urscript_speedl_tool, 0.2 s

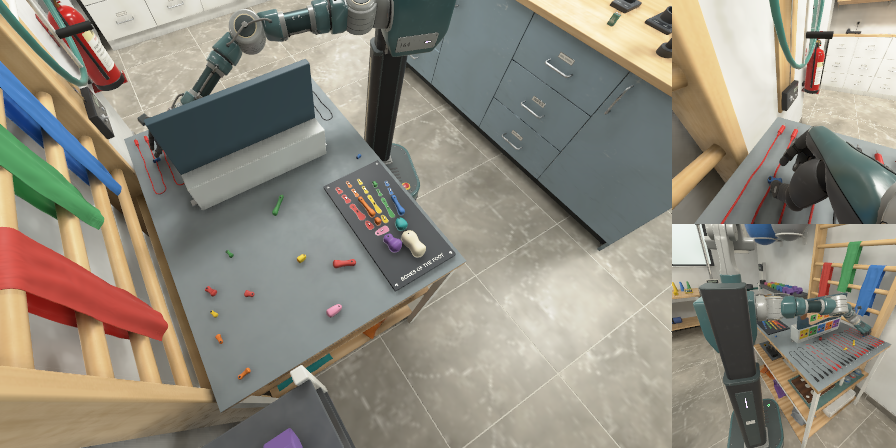R -644 847 765, -48 81 -35, -60 -1 80, 12, tips 15 27 124, 15 66 126, 7 43 74, -10 40 66, -22 39 59. Base. Camera 1692, -2 88 48, 100 2 0

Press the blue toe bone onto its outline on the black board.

speedl(in_tool([-0.036, -0.029, 0.010, 0.05, 0.00, -0.06]), a=5)
rq_move(222)
set_thumb([0.000, 0.000, 0.000])
set_index([0.000, 0.000, 0.000])
set_middle([0.000, 0.000, 0.000])
set_ring([0.000, 0.000, 0.000])
set_little([0.000, 0.000, 0.000])
set_base([0.000, 0.000, 0.00])
